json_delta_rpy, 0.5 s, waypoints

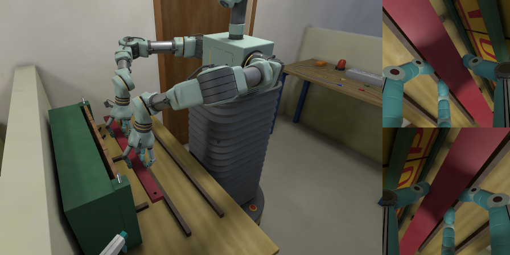R 556 -114 184, 21 0 -98, -98 1 -21, 38, tips 0 -34 146, 17 16 143, -18 16 143. L 557 117 184, 21 0 -98, 98 -1 21, 38, tips 0 34 146, 17 -16 143, -17 -16 143. Base. Camera 729 764 764, -44 -71 -55, -85 53 0

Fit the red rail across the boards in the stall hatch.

{"right": {"position": {"x": 7.3, "y": -0.3, "z": 138.9}, "rotation": {"roll": -0.1, "pitch": 0.2, "yaw": 0.0}, "grip": 0.16, "thumb": {"thumb_x": 0.0, "thumb_y": 16.5, "thumb_z": -5.2}, "index": {"index_x": -7.1, "index_y": -9.7, "index_z": -4.1}, "middle": {"middle_x": 7.0, "middle_y": -9.8, "middle_z": -4.0}}, "left": {"position": {"x": 7.0, "y": -0.3, "z": 138.9}, "rotation": {"roll": 0.0, "pitch": 0.2, "yaw": 0.0}, "grip": 0.16, "thumb": {"thumb_x": 0.0, "thumb_y": -17.1, "thumb_z": -5.4}, "index": {"index_x": -6.9, "index_y": 9.9, "index_z": -4.0}, "middle": {"middle_x": 7.2, "middle_y": 9.9, "middle_z": -4.1}}, "base": {"forward": 0.1, "left": 0.0, "turn_left": 0.0}}
